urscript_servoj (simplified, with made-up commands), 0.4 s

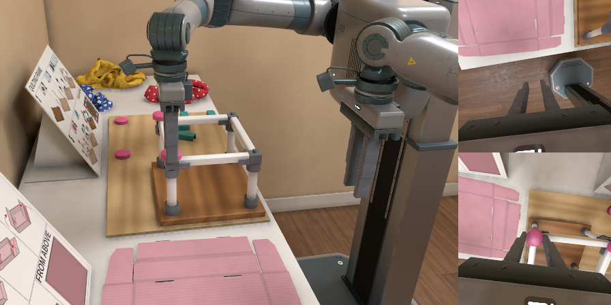R joints 98 -13 -94 59 -80 89 -107, 620 197 186, 0 0 -100, -3 -100 0, 44. L joints 85 95 -66 141 105 -102 47, 313 449 221, 0 0 -100, -2 -100 0, 31. Torso joints 694. Base. Camera 714 1100 640, -21 -87 -45, -97 22 4
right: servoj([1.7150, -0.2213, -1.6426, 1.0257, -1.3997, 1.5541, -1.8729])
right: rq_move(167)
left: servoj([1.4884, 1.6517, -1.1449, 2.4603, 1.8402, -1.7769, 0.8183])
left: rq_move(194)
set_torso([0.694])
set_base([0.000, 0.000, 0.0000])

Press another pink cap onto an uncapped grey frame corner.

right: servoj([1.7050, -0.2250, -1.6484, 1.0172, -1.4056, 1.5474, -1.8780])
right: rq_move(187)
left: servoj([1.4869, 1.6488, -1.1465, 2.4551, 1.8381, -1.7772, 0.8159])
